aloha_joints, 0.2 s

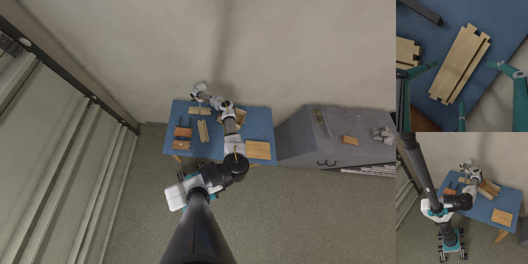R joints 71 28 -102 50 90 -64 51, 689 -325 46, 0 0 -100, 88 -47 0, 135, tips 0 -74 200, 64 37 199, -64 37 199. Torso joints 525. Base. Camera 29 -30 1224, 33 -13 -93, -38 -92 0
[1.248, 0.496, -1.775, 0.873, 1.573, -1.113, 0.896, 0.77, 0.000, -0.074, 0.200, 0.064, 0.037, 0.199, -0.064, 0.037, 0.199, 0.525, 0.000, 0.000, 0.000]

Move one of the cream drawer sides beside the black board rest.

[1.219, 0.455, -1.765, 0.797, 1.579, -1.098, 0.861, 0.77, 0.000, -0.074, 0.200, 0.064, 0.036, 0.199, -0.064, 0.036, 0.199, 0.525, 0.000, 0.000, 0.000]
